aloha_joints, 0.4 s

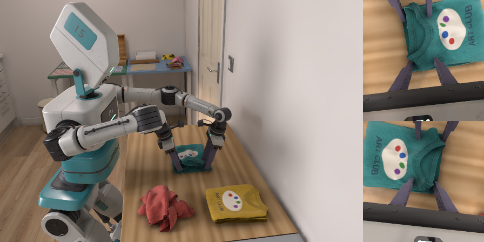R joints 108 -1 -114 103 -97 60 95, 411 85 26, 30 12 -95, 22 -97 -5, 57. L joints 88 10 -96 46 -78 97 -132, 542 112 24, -27 0 -96, -19 98 6, 58. Torso joints 268. Base. Camera 531 -1051 795, -8 90 -43, 100 8 -2
[1.540, 0.167, -1.668, 0.807, -1.364, 1.695, -2.304, 0.45, 1.885, -0.023, -1.985, 1.791, -1.692, 1.054, 1.653, 0.44, 0.268, 0.000, 0.000, 0.000]

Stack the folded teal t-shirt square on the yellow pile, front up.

[1.530, 0.170, -1.671, 0.813, -1.368, 1.684, -2.302, 0.45, 1.875, -0.027, -1.993, 1.782, -1.700, 1.048, 1.652, 0.45, 0.268, 0.000, 0.000, 0.000]
